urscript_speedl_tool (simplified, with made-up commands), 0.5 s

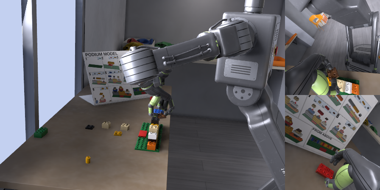R 115 495 1857, 0 100 -1, -38 1 93, 45, tips 15 16 124, 24 76 125, 6 77 125, -10 41 66, -21 39 60. L 97 427 1212, 0 100 1, -87 0 -49, 16, tips 17 -26 106, 18 -68 109, 6 -45 62, -10 -43 56, -22 -42 51. Base. Camera 1293, 2 27 96, 100 -6 0

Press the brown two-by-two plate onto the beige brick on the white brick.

right: speedl(in_tool([0.000, 0.000, 0.001, 0.00, 0.00, 0.00]), a=5)
right: rq_move(136)
right: set_thumb([0.000, 0.000, 0.000])
right: set_index([0.000, 0.000, 0.000])
right: set_middle([0.000, 0.000, 0.000])
right: set_ring([0.000, 0.000, 0.000])
right: set_little([0.000, 0.000, 0.000])
left: speedl(in_tool([-0.022, 0.027, 0.035, 0.01, 0.00, 0.97]), a=5)
left: rq_move(253)
left: set_thumb([0.000, 0.000, 0.000])
left: set_index([0.000, 0.000, 0.000])
left: set_middle([0.000, 0.000, 0.000])
left: set_ring([0.000, 0.000, 0.000])
left: set_little([0.000, 0.000, 0.000])
set_base([0.000, 0.000, 0.000])
